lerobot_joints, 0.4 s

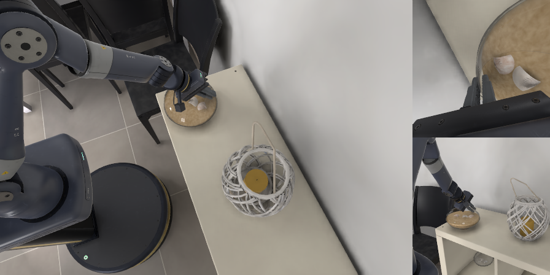R joints -21 55 85 -80 21 15, 650 143 80, 65 -13 -75, -74 15 -66, 8. Torso joints 505. Camera 511 -269 765, 9 36 -93, 93 -36 -5
{"j1.pos": -20.9, "j2.pos": 54.9, "j3.pos": 84.7, "j4.pos": -80.3, "j5.pos": 20.8, "j6.pos": 15.2, "grip.pos": 7, "t1.pos": 504.7}

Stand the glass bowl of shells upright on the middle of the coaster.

{"j1.pos": -21.0, "j2.pos": 55.0, "j3.pos": 84.9, "j4.pos": -80.9, "j5.pos": 20.8, "j6.pos": 15.8, "grip.pos": 19, "t1.pos": 505.0}
